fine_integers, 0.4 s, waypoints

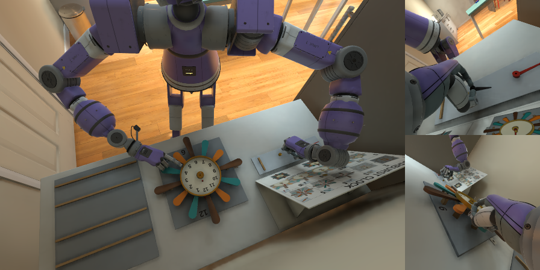R 356 -85 19, 22 48 -85, 35 77 53, 0, tips 33 78 95, 29 109 122, 5 40 64, -10 37 58. L 293 433 24, 0 0 -100, 88 48 0, 3, tips 18 -33 106, 19 -58 108, 6 -44 67, -10 -41 60. Base. Camera 625 34 785, -48 3 -88, 0 100 3
35554,-8518,1850,6191,28507,8094,0,3293,7800,9477,2886,10935,12214,547,3998,6426,-972,3717,5825,29275,43344,2427,16075,26971,50,254,1782,-3328,10642,1879,-5803,10798,646,-4361,6712,-998,-4138,5988,0,0,0

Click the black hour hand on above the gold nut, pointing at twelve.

35763,-8137,1216,6230,28703,7666,0,3255,7783,9463,2880,11437,11991,550,4000,6417,-975,3719,5816,31258,36340,6427,19239,24773,31,0,1805,-3425,10493,1933,-5442,10622,644,-4361,6700,-996,-4142,5979,4,4,0
